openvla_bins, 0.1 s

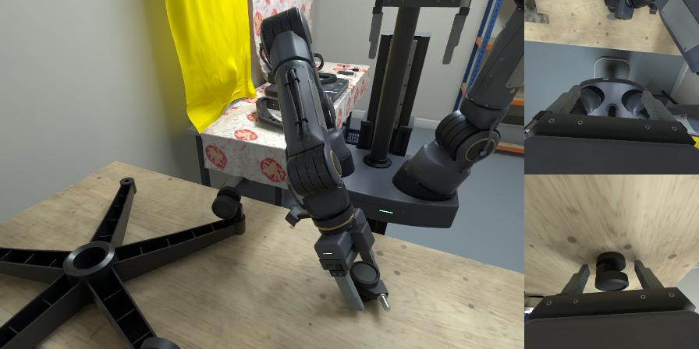R 178 191 535, 43 88 21, 55 -44 71, 80. L 258 -213 538, 1 85 52, -90 -22 38, 110. Camera 463, -1 -85 -52

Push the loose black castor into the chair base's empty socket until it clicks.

128 128 129 129 128 128 93 128 128 128 128 128 128 255
